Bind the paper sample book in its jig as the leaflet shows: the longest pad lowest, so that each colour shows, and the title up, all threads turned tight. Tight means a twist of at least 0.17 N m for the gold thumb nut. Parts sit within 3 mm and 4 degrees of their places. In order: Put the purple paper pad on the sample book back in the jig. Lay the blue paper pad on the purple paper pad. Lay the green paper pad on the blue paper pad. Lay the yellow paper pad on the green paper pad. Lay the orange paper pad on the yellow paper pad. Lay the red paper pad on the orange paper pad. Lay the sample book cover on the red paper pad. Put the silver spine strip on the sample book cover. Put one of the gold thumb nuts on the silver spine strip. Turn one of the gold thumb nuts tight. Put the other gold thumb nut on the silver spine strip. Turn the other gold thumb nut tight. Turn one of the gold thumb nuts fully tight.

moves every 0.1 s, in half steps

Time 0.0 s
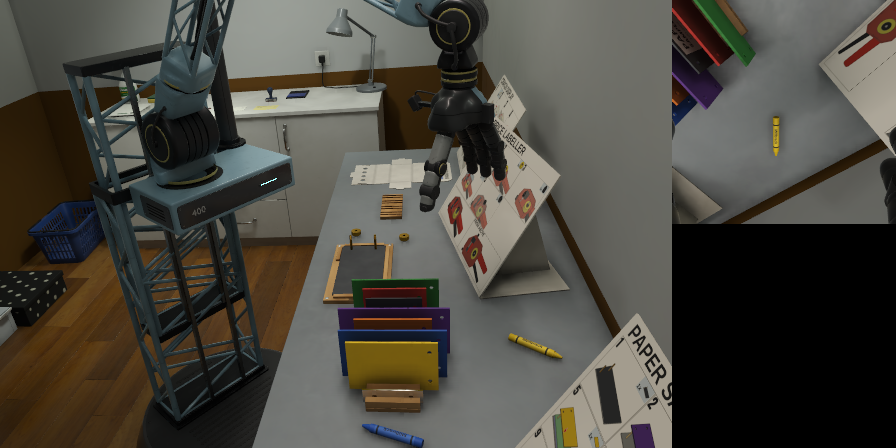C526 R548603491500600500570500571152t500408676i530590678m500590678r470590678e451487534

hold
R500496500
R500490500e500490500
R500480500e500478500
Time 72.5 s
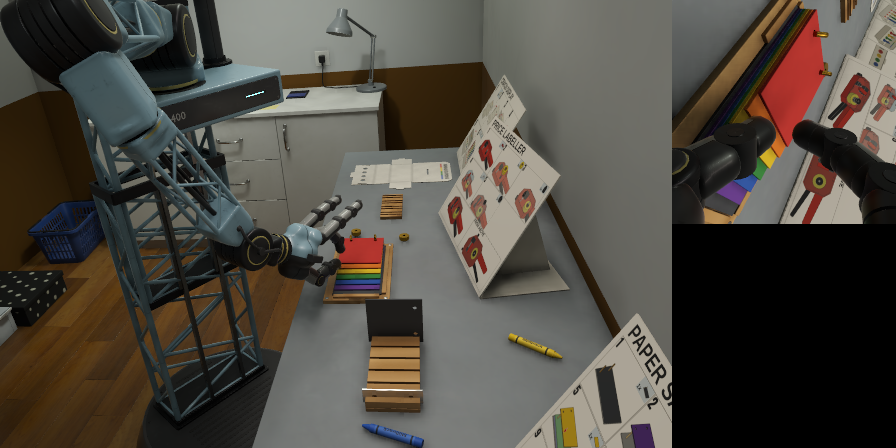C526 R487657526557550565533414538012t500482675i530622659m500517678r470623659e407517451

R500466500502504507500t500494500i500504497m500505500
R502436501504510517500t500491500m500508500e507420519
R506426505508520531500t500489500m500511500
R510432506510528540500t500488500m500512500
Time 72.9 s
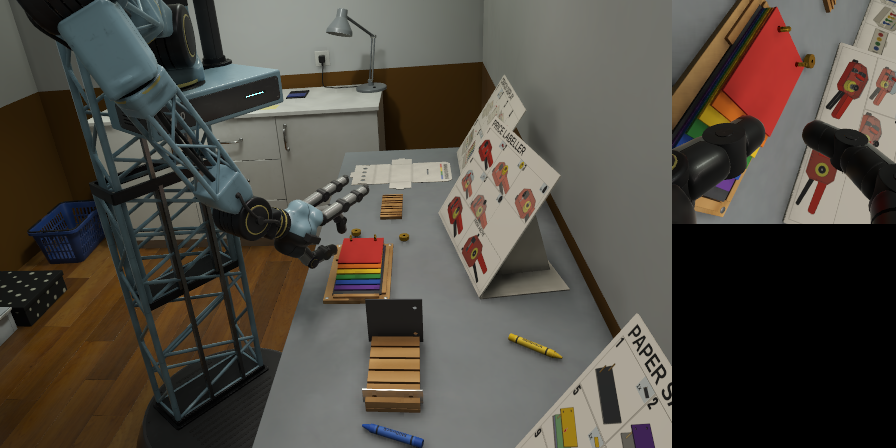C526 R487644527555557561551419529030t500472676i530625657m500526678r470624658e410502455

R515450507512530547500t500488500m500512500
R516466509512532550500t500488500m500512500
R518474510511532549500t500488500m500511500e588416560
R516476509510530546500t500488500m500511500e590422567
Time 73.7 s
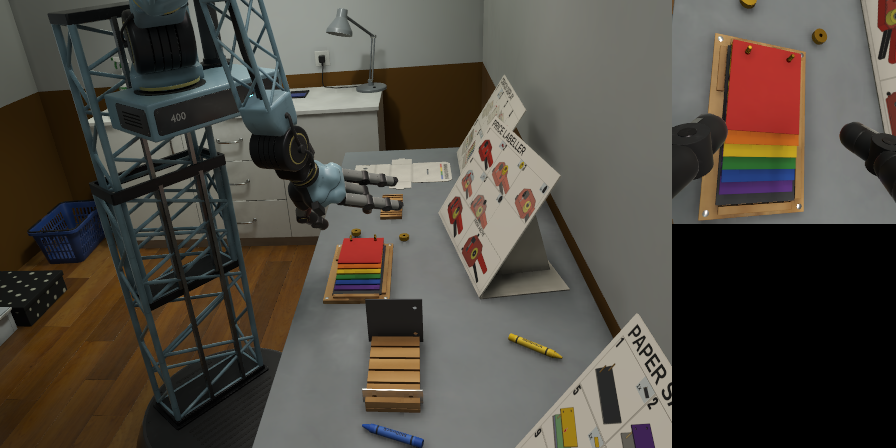C526 R493633530533578553594470485086t500445676i530625657m500554678r470624658e446467483

R513482506510524538500t500488500m500512500
R512484505508520533500t500488500m500512500
R507490504504510520500t500488500m500512500
Rt500490500
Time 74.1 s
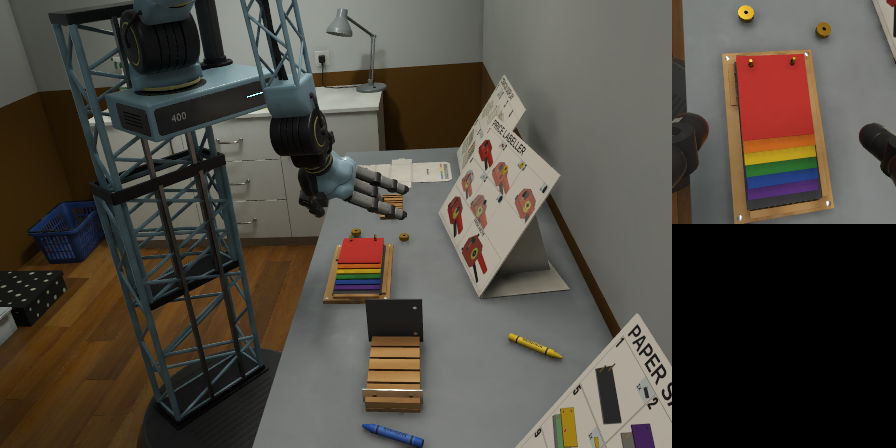C526 R495630531525581554596489473114t500431676i530625657m500568678r470624658e459460497

hold
hold
hold
hold
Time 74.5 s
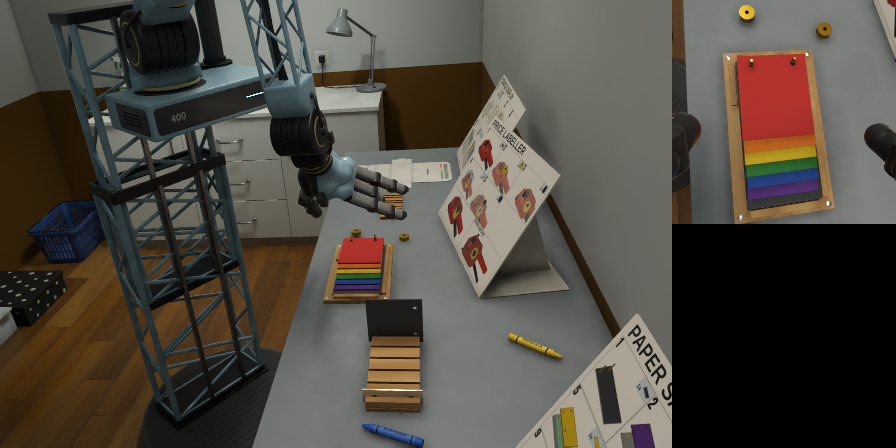C526 R495630531524581554596489473121t500427676i530625657m500571678r470624658e459460498

R498500499
R500502497
R503506497497500500500
R502512494493500502500
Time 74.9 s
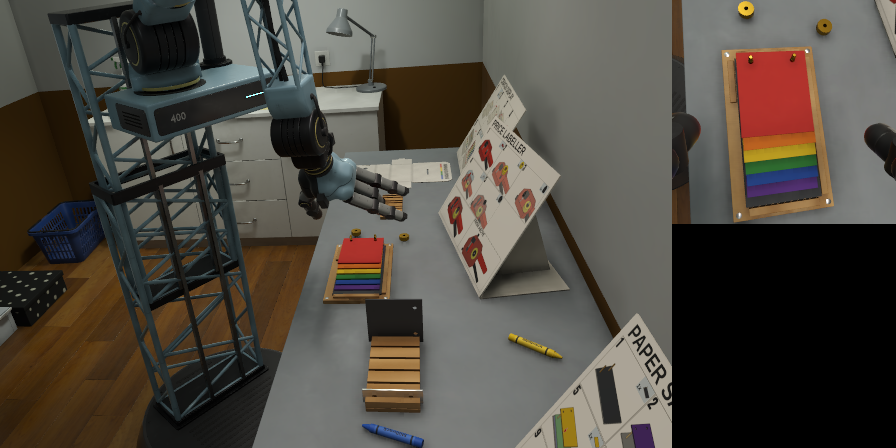C526 R495631530524581553596489473121t500427676i530625657m500571678r470624658e460460497

R505518491492500503500
R506524487488500505500
R509528481485500505500e514508502
R510530479482500506500
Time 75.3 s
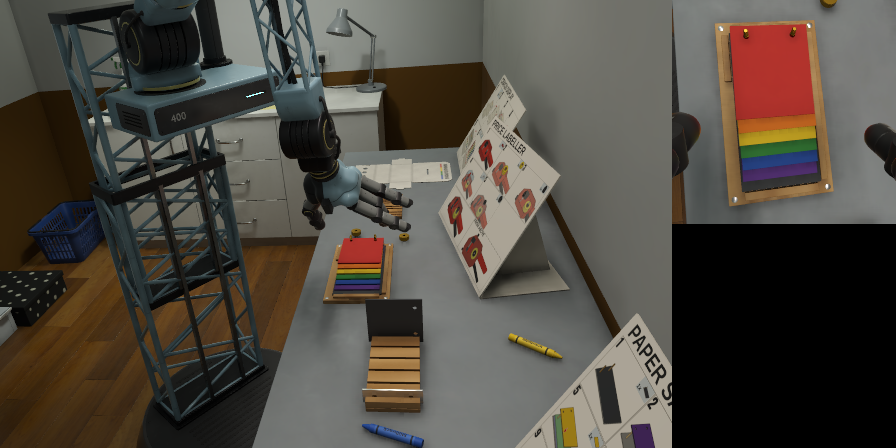C526 R497637527521587545596490474121t500427676i530625657m500571678r470624658e463462498

R511534475481500507500
R512538474478498507500
R513540469475498507500
R513538466472500508500e526516509
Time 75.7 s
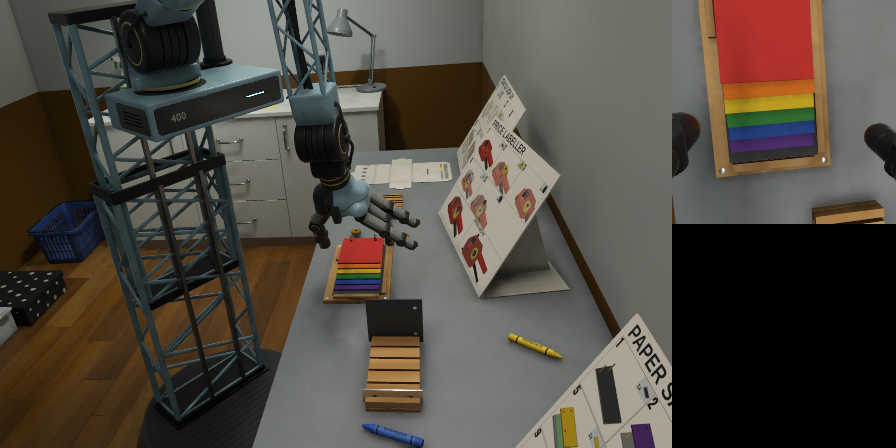C526 R499646520516594530597491477121t500427676i530625657m500571678r470624658e470465501

R513538464471500509500e528518511
R514538462468498509500
R517534459465498510500
R515530458465498510500
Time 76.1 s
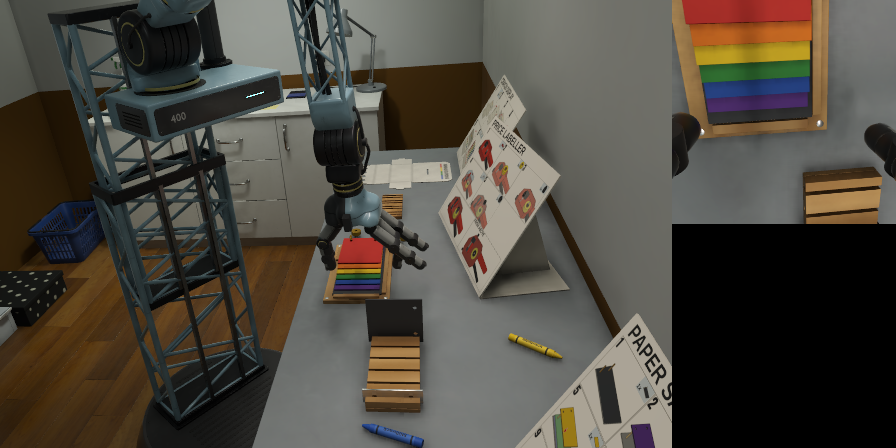C526 R502654511509599509598493479121t500427676i530625657m500571678r470624658e477470504

R515528458465498510500
R517524456464498508500e537526519
R515518458462498510500e535526520
R517512459462498510500e537526524
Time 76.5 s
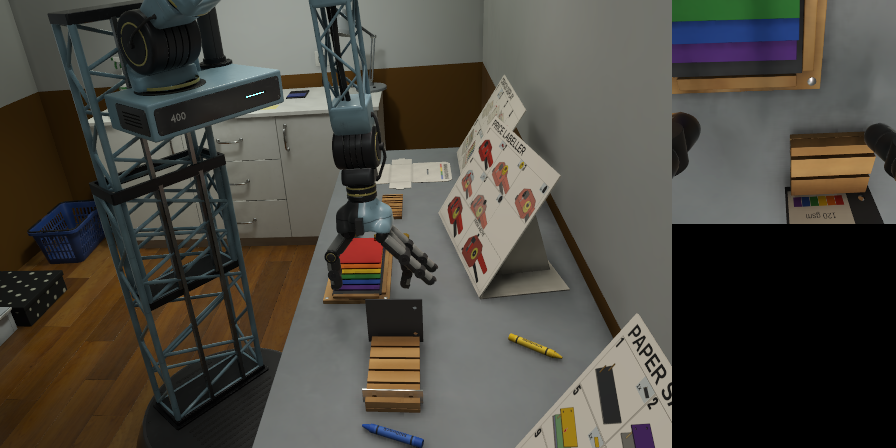C526 R505659501502599483598495482121t500427676i530625657m500571678r470624658e485475509

R517506462462498510500e539526528
R519502466464498508500e539526531
R519498469462498507500e539526534
R516492472464498508500e538530533
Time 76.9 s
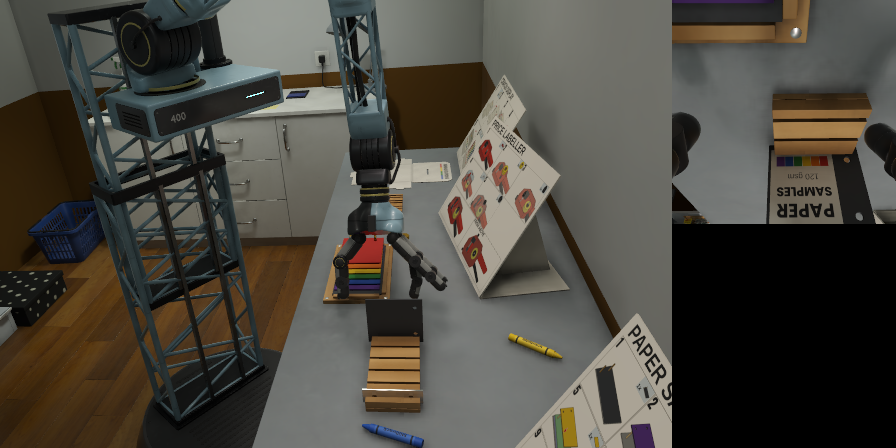C526 R509659493496591458599497484121t500427676i530625657m500571678r470624658e493481515

R517488475465498507500e536526534
R517484478466496505500e535526536
R514484483468496507500e534526534
R515480486471498506500e529524533
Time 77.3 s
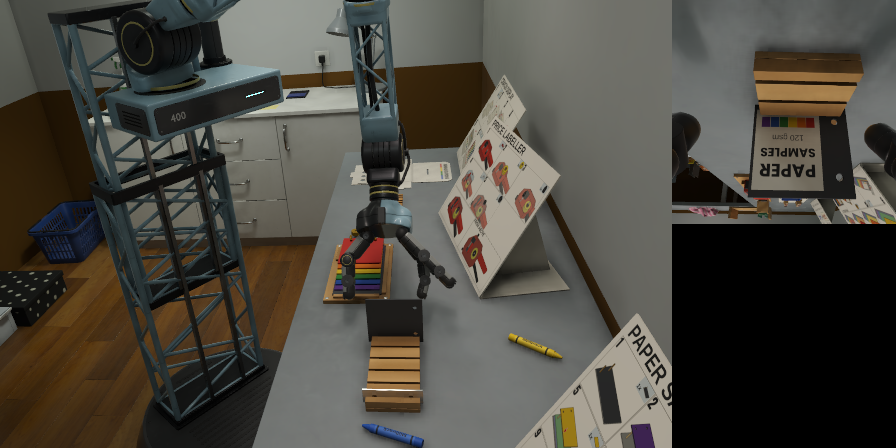C526 R512655488493579439599498486121t500426676i530625657m500571678r470624658e500486521

R513480491472498505500e526524531
R512480492473498503500e525524529
R511480496476498503500e522520527
R510482498480498504500e519518524
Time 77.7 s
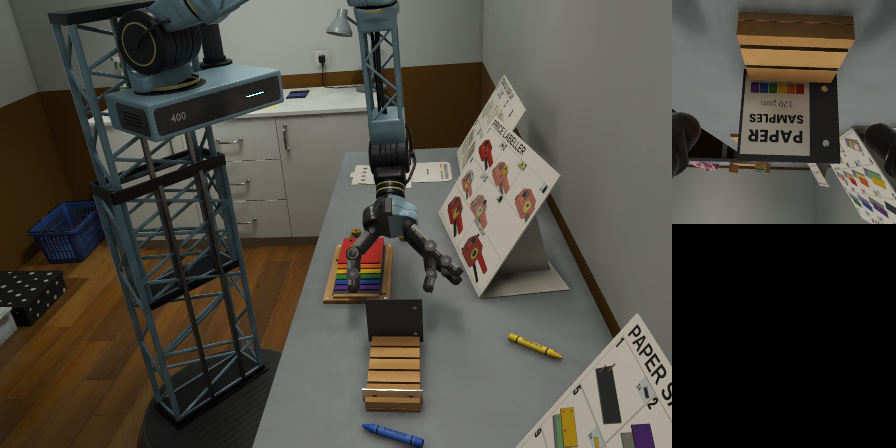C526 R515651487492566426599498488121t500427676i530625657m500571678r470624658e505490527

R508484499483498504500e517516523
R507486498485498503500e514514517
R506488500487500502500e511512515
R504492501492500501500e508510512
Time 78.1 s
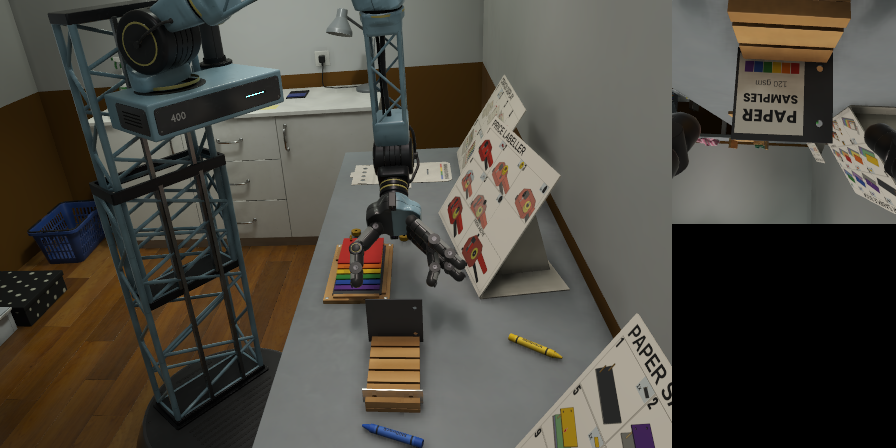C526 R516648486491559420599499488121t500427676i530625657m500571678r470624658e507492531

R503494500494500500500e505506507
hold
hold
R497514482500498500500t500503500
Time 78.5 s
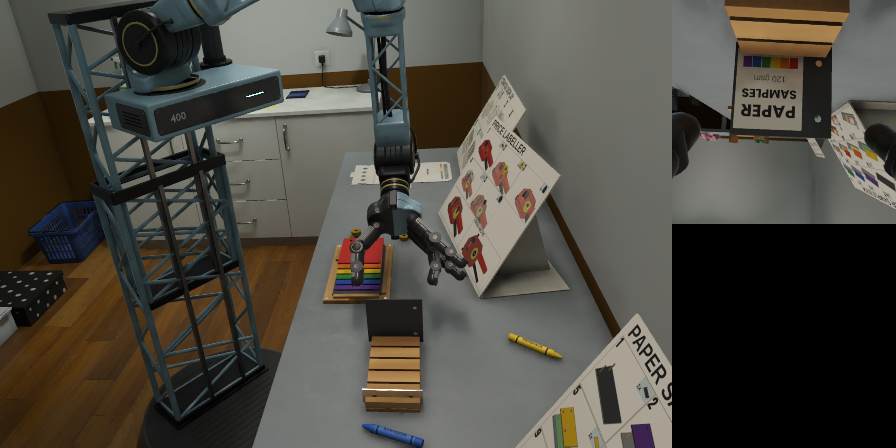C526 R517647486491557419599499489121t500427676i530625657m500571678r470624658e508493532

R495526464503498500500m500499500
R493532457t500506501i500499501m500493501r500499501
R494530458503500497500t500501500i500500499m500499500r500501499
R493528462t500501500m500497500r500500499
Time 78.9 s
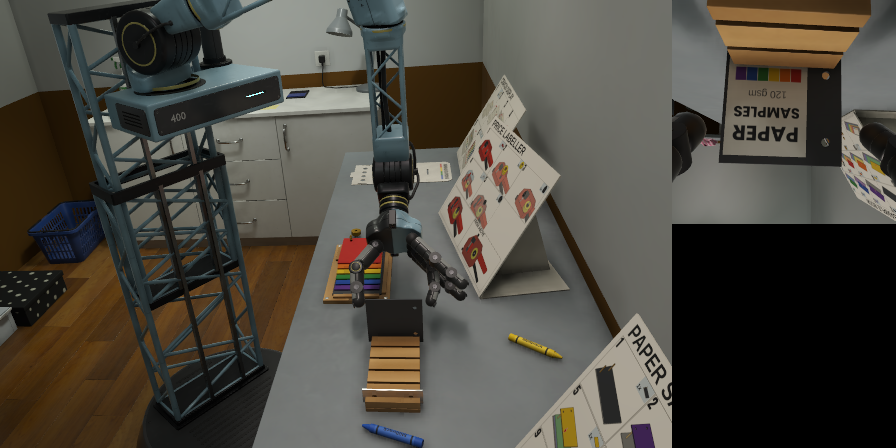C526 R515654477492559419599499489114t500430676i530623659m500568679r470624658e508498526

R496526465503498500500t500507500i500498502m500489500r500498502
R498520469t500499500i500503497m500499500r500501499
R497516476m500504499r500505496
R498510487i500505496r500504496
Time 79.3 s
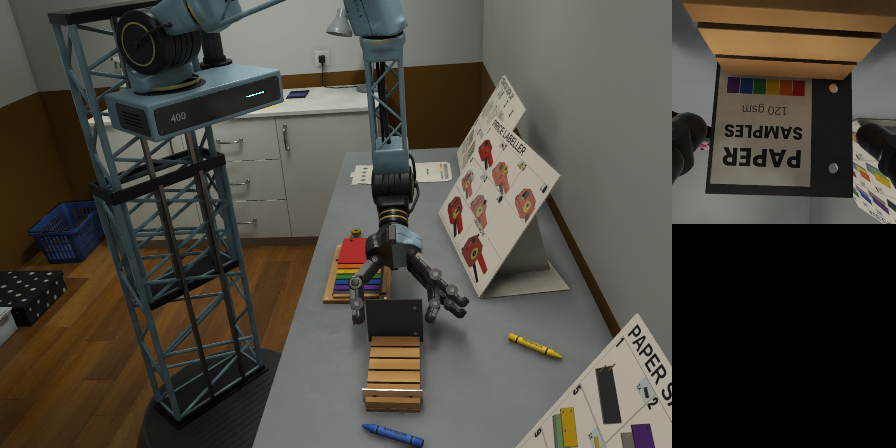C526 R514659471492559420599499490113t500430676i530621660m500566678r470623658e507502522

hold
Rr500501499
Ri500501499
Rt500504499m500497500
Rt500505499m500494500
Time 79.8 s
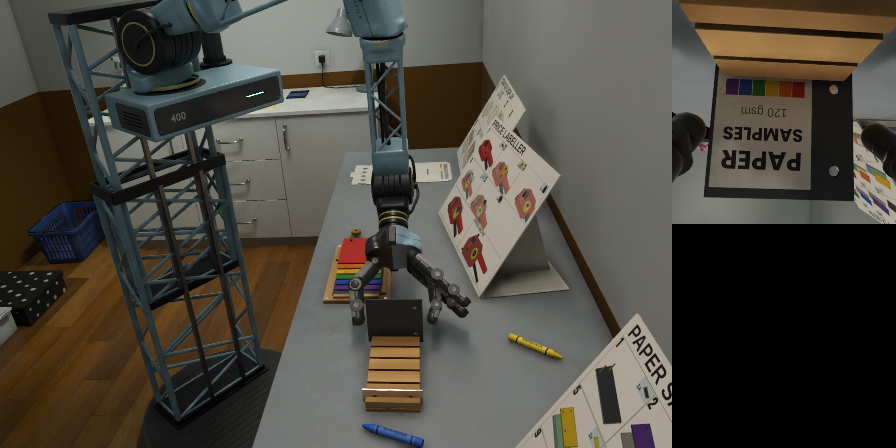C526 R515659471492560420599499490112t500432676i530625657m500567678r470625657e507502522

R499500502
Rm500494500
Rt500501500m500494500
Rt500502500m500494500
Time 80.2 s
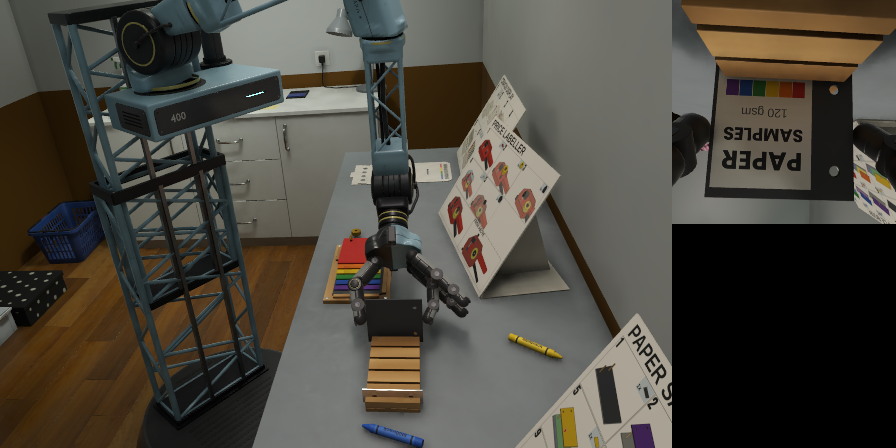C526 R515659471493560420599499490103t500434676i530625657m500560678r470625657e507502522

Rt500503500m500494500
Rt500501501m500497501r500499501
Rt500504501i500496503m500492501r500496504
Rt500507501i500493506m500487500r500493506
Rt500508501i500493506m500487500r500493506
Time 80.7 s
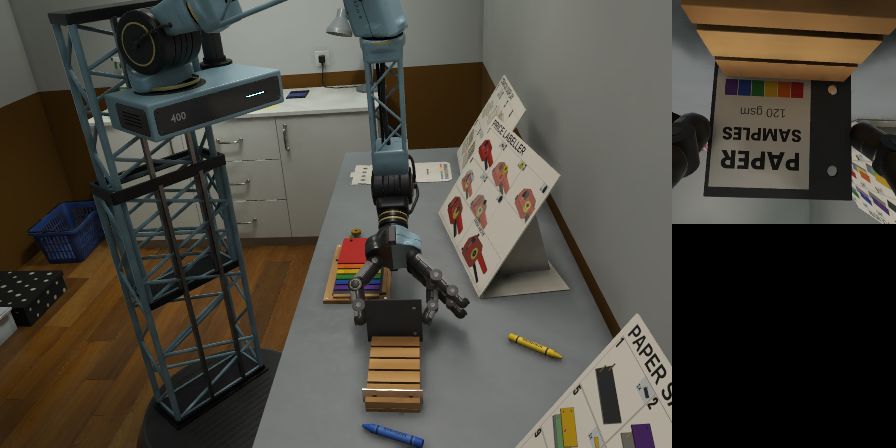C526 R515659471492560420599499490100t500435676i530621660m500558678r470622660e507502522

R500494500t500510500i500492506m500486499r500492506
R500490500i500492506r500492506
R500486500i500492506r500492506
R497484500t500509500i500492505r500492505
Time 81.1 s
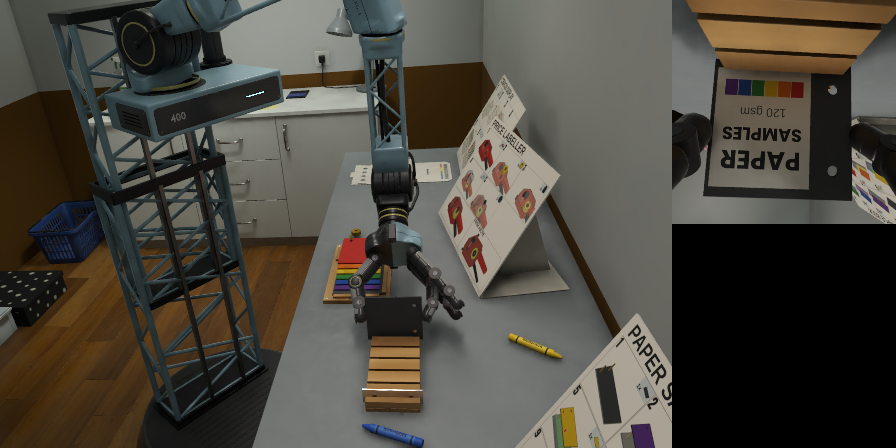C526 R515657471493560420599499490099t500436676i530612667m500558678r470612667e507500522

R497480500i500492505r500492505
R500476500i500492505r500493504
R500460500i500492504r500493504
R498450506503498503500
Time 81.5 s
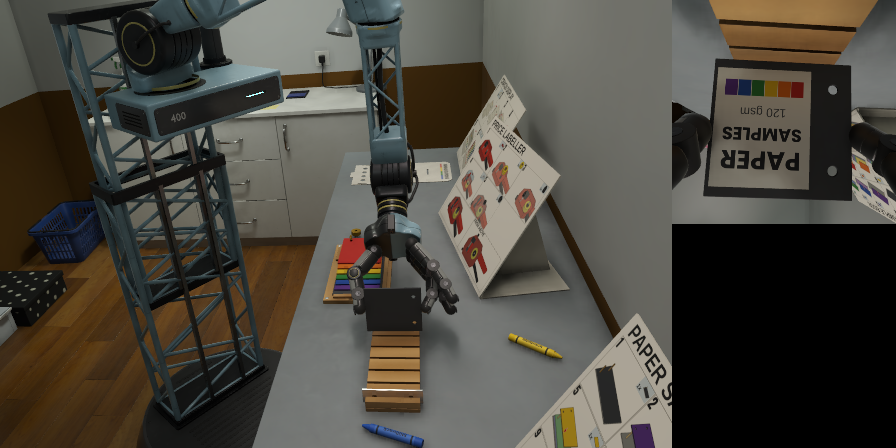C526 R515651471493560420599499490099t500436676i530602673m500558678r470603673e505495523

R495456524515486513500i500496502r500495502
R490474542527476524500i500495502r500496502e463434494
R489486549532472527500
R491494550533470529500r500496502
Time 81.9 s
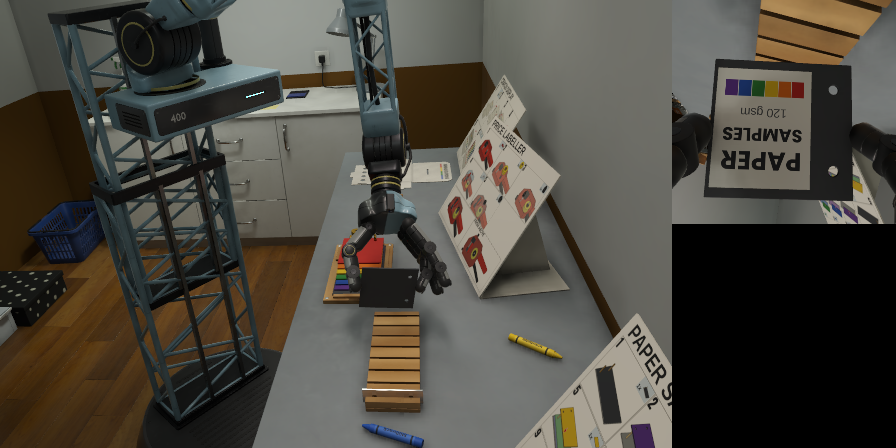C526 R513645479495571430599513506099t500436676i530596676m500558678r470598675e498481523

R492496552533470529500
R492496552533470529500
R492496549533472529500
R493498547532474527500
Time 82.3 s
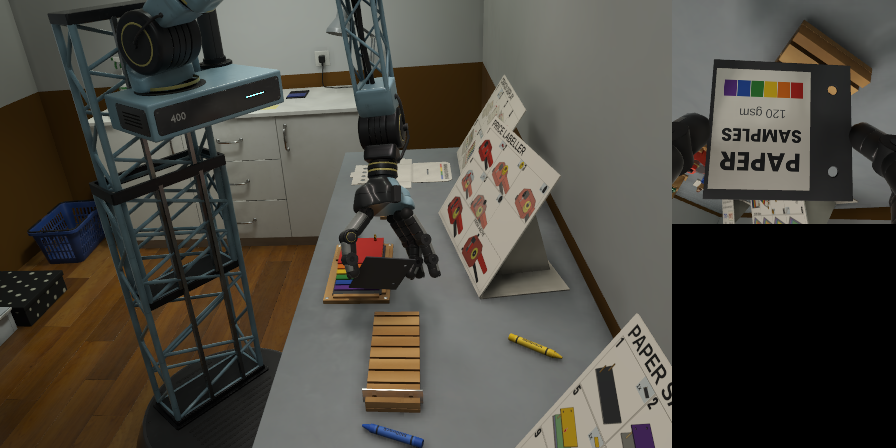C526 R511644490492584447589530534099t500436676i530595676m500558678r470595677e492472523

R495500546532474527500e471482472
R493500544532474527500e464492447
R493498544530474526500e465500443
R495500543532474525500
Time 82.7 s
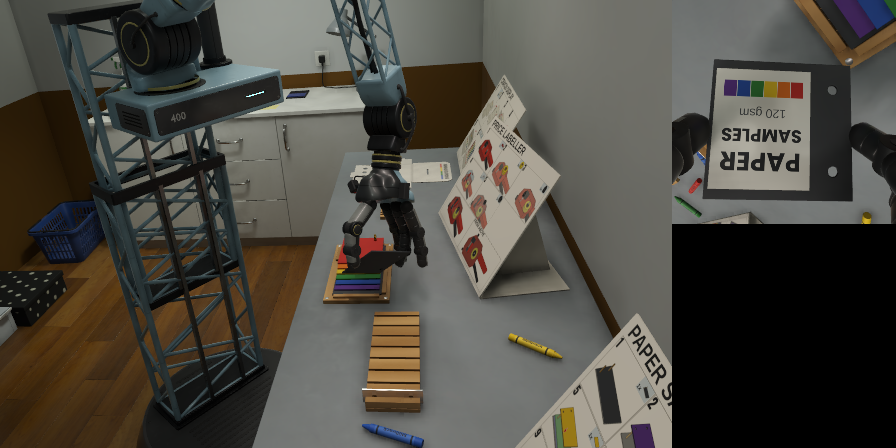C526 R510643500484592464573536558099t500435676i530595676m500558678r470595677e486470515

R496502547532474525500
R494502550532474527500
R491506556533472529500
R491512566535470530500
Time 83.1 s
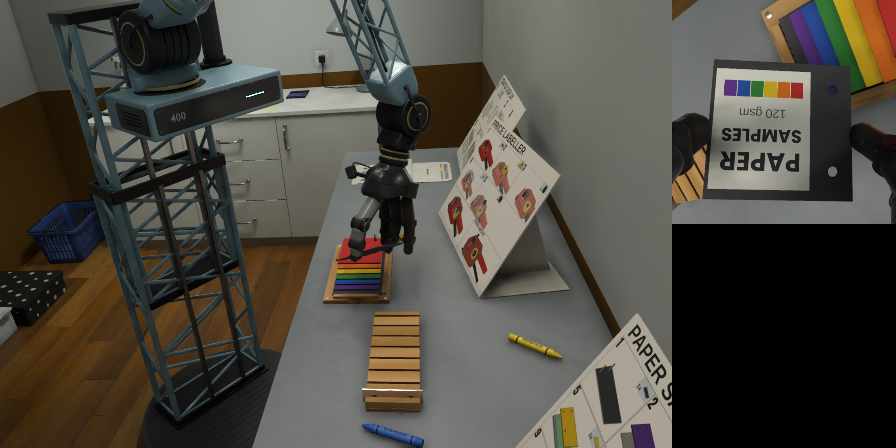C526 R508644512471594481552532579099t500435676i530595676m500558678r470595677e482474505

R490518573533470532500
R487526582533472532500e520578462
R485532588535472530500e528586471
R487534589533472529500e536590483
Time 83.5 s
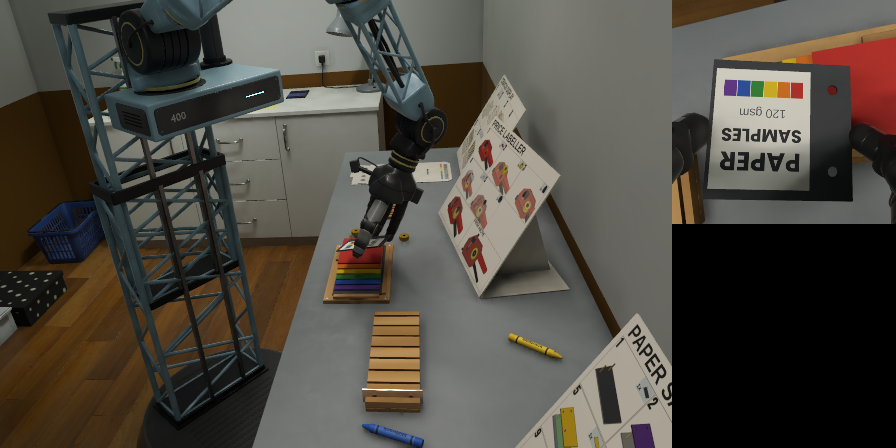C526 R505648529453588495526519595099t500435676i530595676m500558678r470595677e486489498

R488534585526476525500e539584497
R493530563515486516500
R497524540508496507500
R498512517
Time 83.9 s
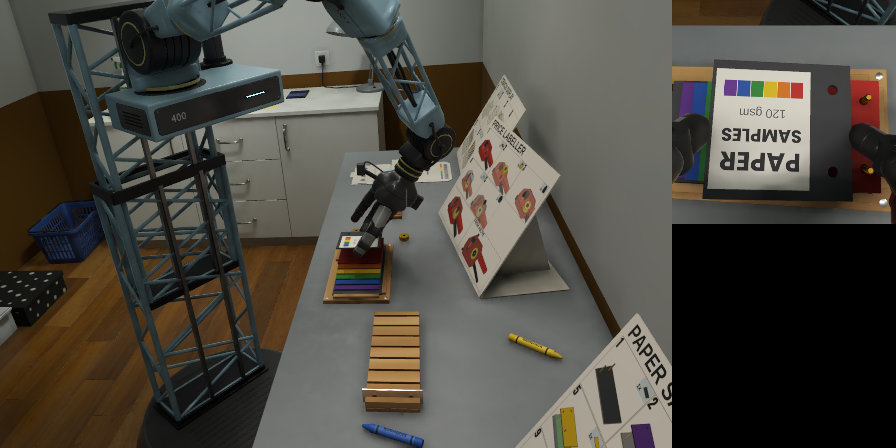C526 R503655543443582500512509599099t500435676i530595676m500558678r470595677e493503499

hold
R500500500500500500500
hold
R502502504
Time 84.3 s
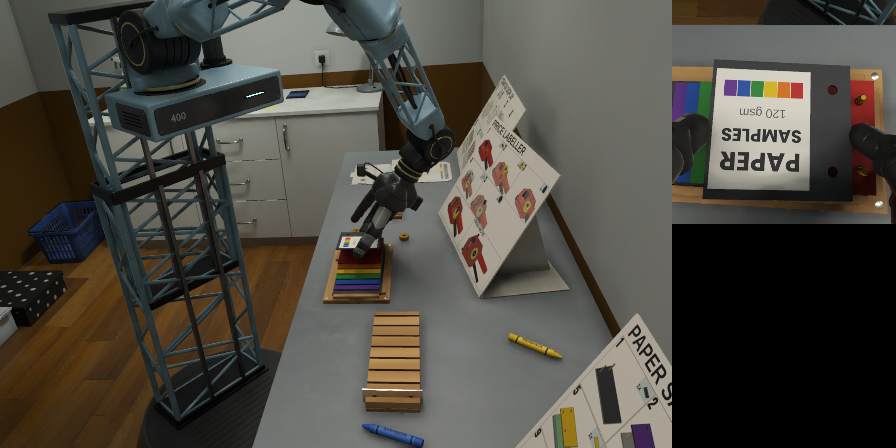C526 R503655544443582500512509599099t500435676i530595676m500558678r470595677e493504499

R504506520501502498500
R505510531
R504510530501500498500
R502508523
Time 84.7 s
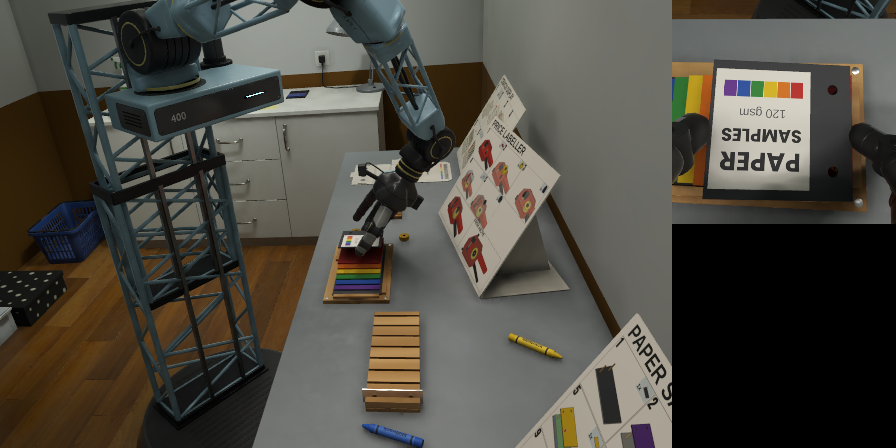C526 R504657550443582501513508599099t500435676i530595676m500558678r470595677e496506501

R500506513
R500504506
R502504501
R500506500
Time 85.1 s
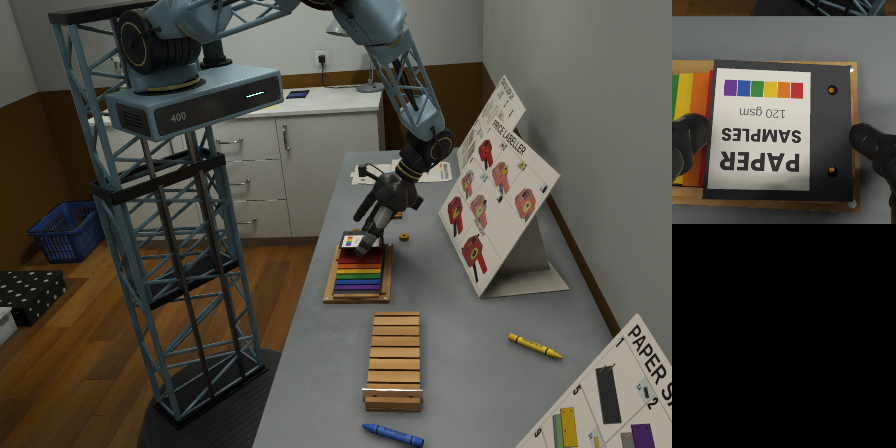C526 R504658551444583501513508599099t500435676i530595676m500558678r470595677e497507502

R500506500
R500508500
R500510500
R500512500
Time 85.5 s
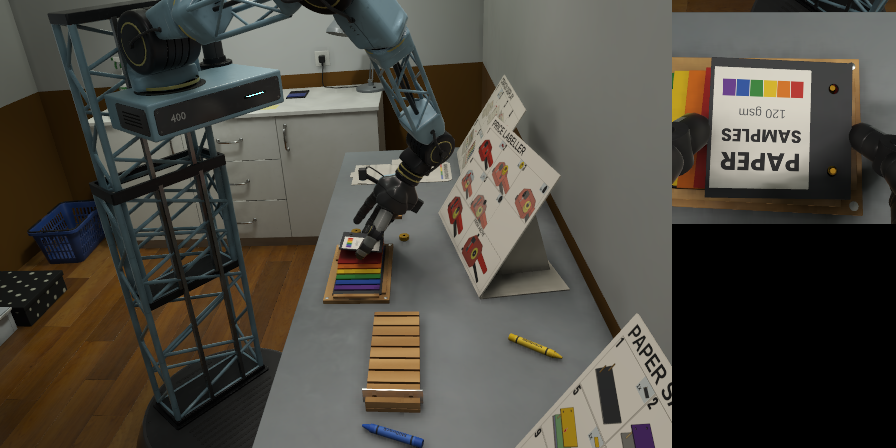C526 R504660551443582501513507599099t500435676i530595676m500558678r470595677e497508502

R500512500
R500512500
hold
hold
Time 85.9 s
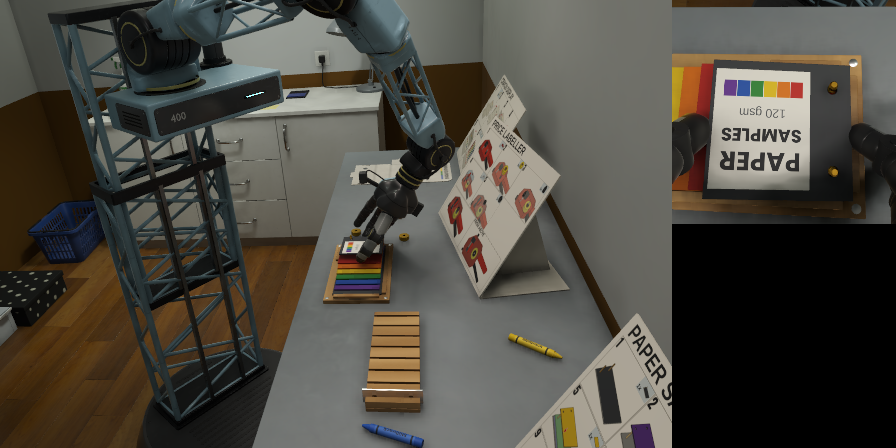C526 R504662551444583501513507599099t500435676i530595676m500558678r470595677e498510502

hold
Rt500506500m500491500
Rt500501500m500498500
Rt500499500m500501500
hold
Rt500499500m500501500
Rt500499500
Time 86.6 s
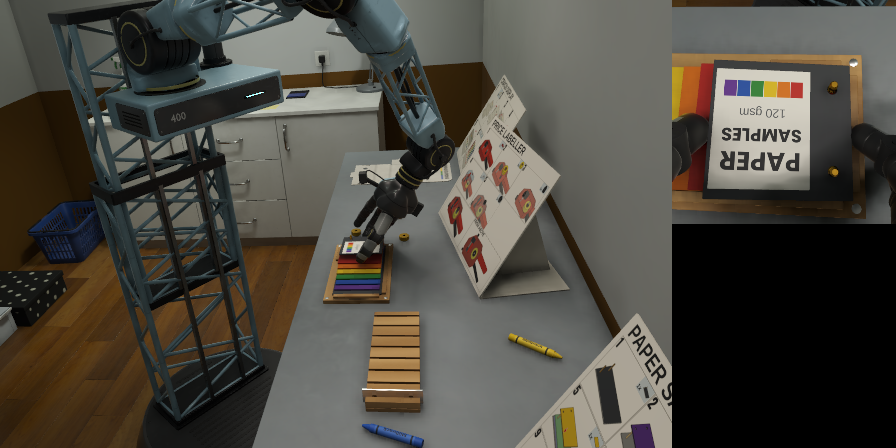C526 R504662551444583501513507599103t500434676i530595676m500560678r470595677e498510502

Rt500496501m500504500
Rt500490501i500512494m500508500r500512493
Rt500489500i500520489m500510500r500517491
Ri500520488m500509500r500523486
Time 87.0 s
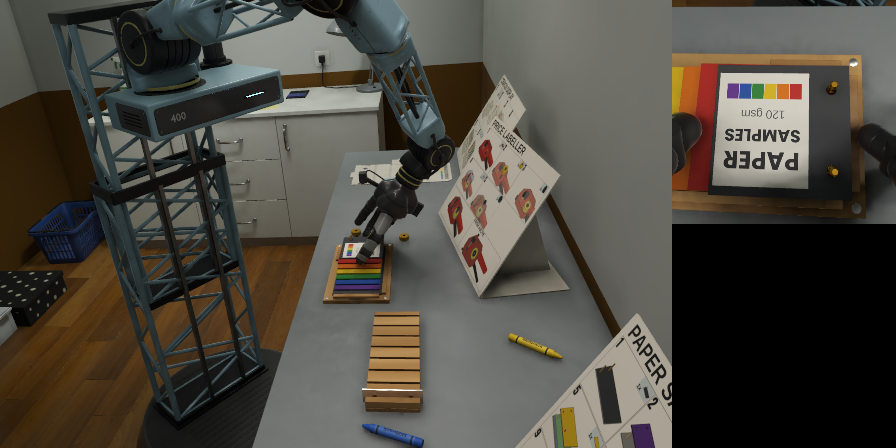C526 R504662551444583501513507599118t500426676i530605671m500567678r470604672e498510502

R500494500i500516489m500505500r500516489
R498470499498504499500i500512491r500510492
R498448493494508495500t500501500r500505496e478448494
R498440475488514490500i500504496r500505496
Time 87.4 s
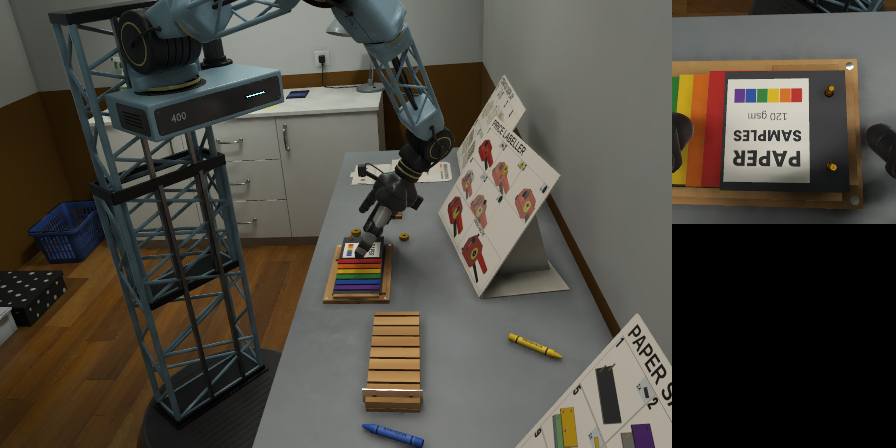C526 R504656550445584501516509598126t500422676i530623659m500571678r470619662e495504502

R499448452482522484500t500502500r500505496
R503466429476530479500t500502500i500502498r500503497
R502484415473536476500t500503500i500503497
R502492409474536475500i500503497
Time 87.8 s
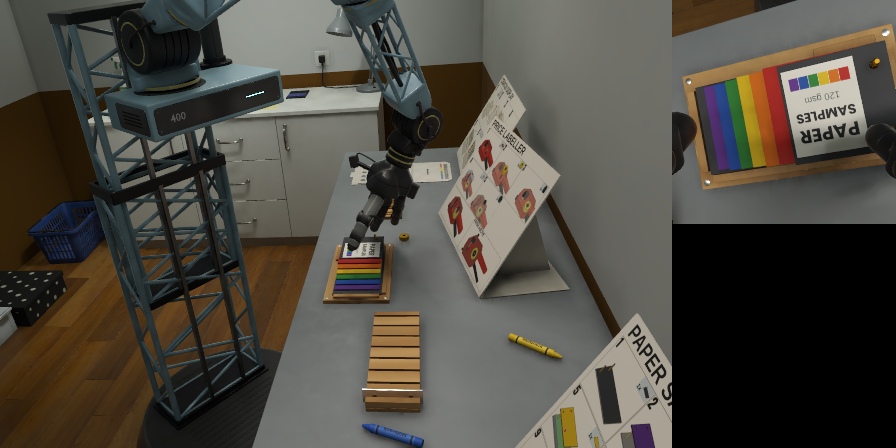C526 R505649536458591497539522590124t500424676i530621660m500571678r470623658e488487502

R503494408473534474500i500505496r500501499e472444510
R502492409471534475500i500505496
R501492411471536475500
R503494410470536474500
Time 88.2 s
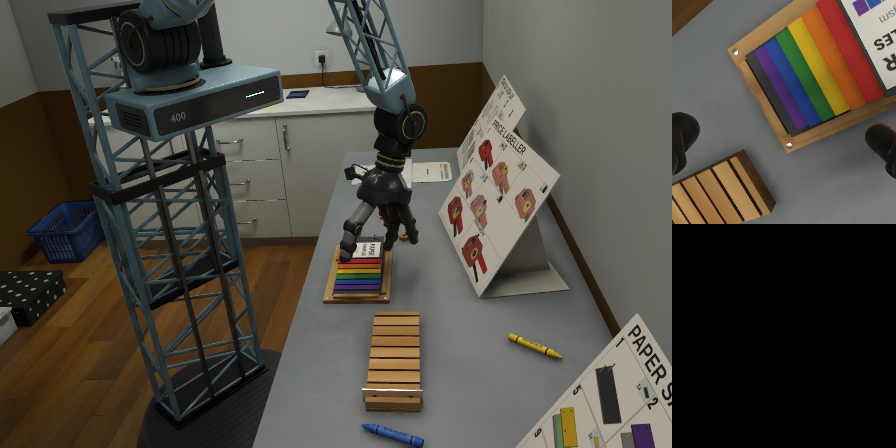C526 R506648516473595487566528570122t500426676i530624658m500571678r470624657e483475505

R503494408470534474500
R506496405471534475500e513476543
R506500402471534475500e520490541
R505504396471532475500e528502538
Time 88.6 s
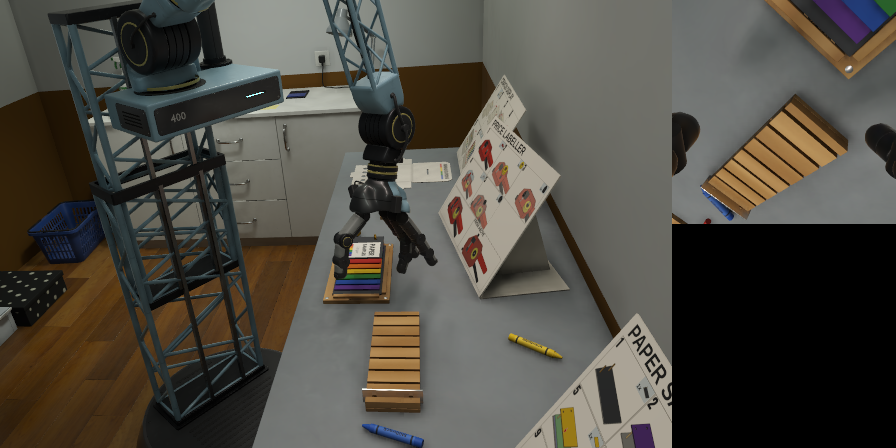C526 R507648494485595472587526543122t500426676i530625657m500571678r470624657e485470513

R506510392471530478500e532516527
R507516387473530479500e529530509
R509520386473528479500e522540493
R510522384476526479500
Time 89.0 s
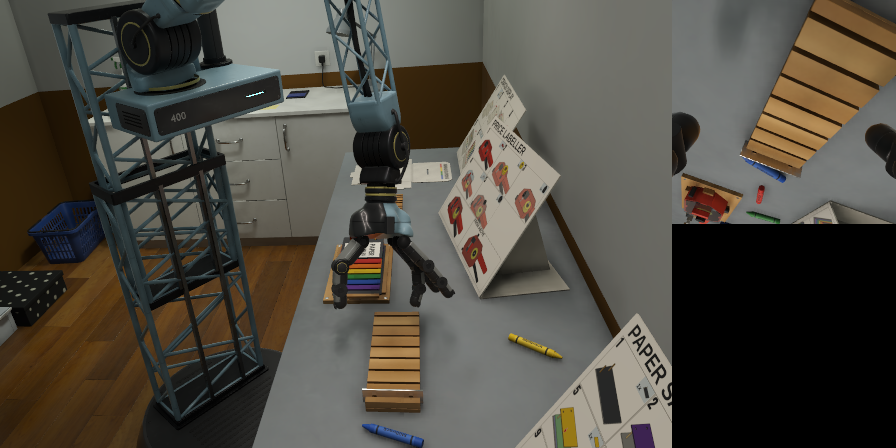C526 R508651470491590457597517516122t500426676i530625657m500571678r470624657e490476515

R510524384476526479500
R509524383474526481500
R508526390476524482500
R506530407481518486500
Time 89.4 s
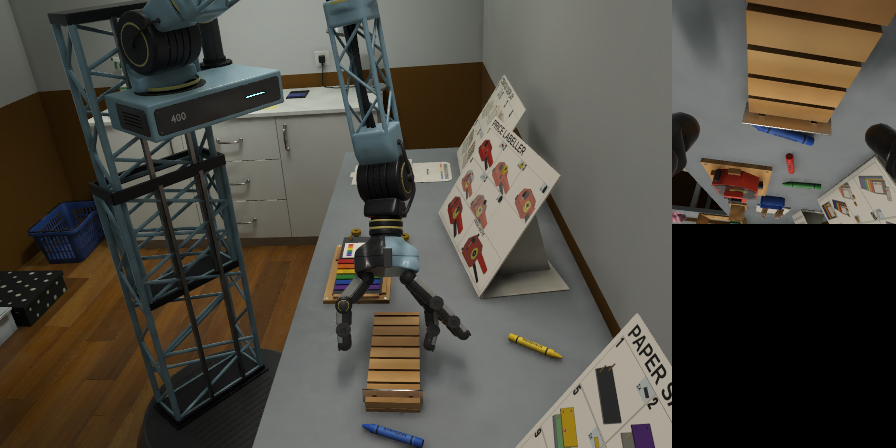C526 R510656445493583445600504494122t500426676i530625657m500571678r470624657e491487506

R505536427488512490500
R500538448
R499536467
R499522486497498500500
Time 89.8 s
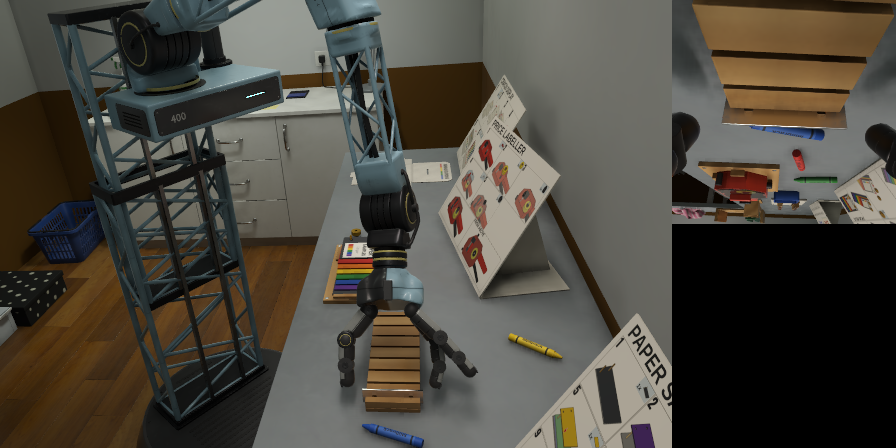C526 R510663433493580441599499488122t500426676i530625657m500571678r470624657e491497500

hold
hold
hold
R500506497t500502500m500497500
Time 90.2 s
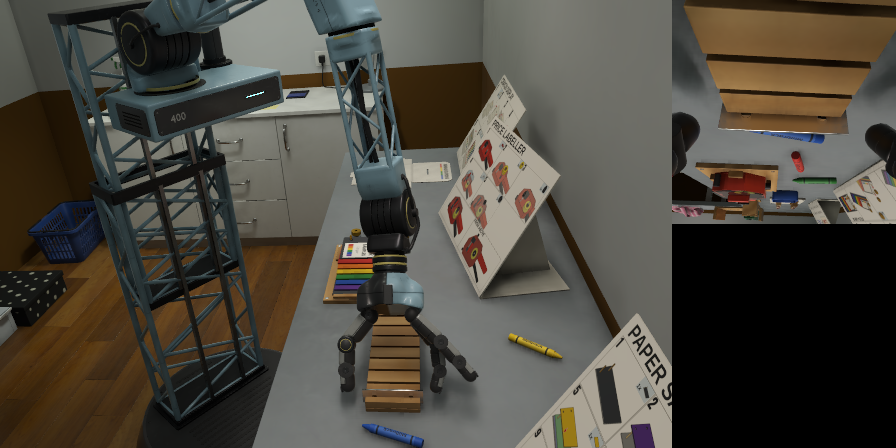C526 R510664432494580440599499489122t500426676i530625657m500571678r470624657e491498499

R500512494500498497500t500505500m500495500
R501514493
R501512493
Rt500499500m500497500
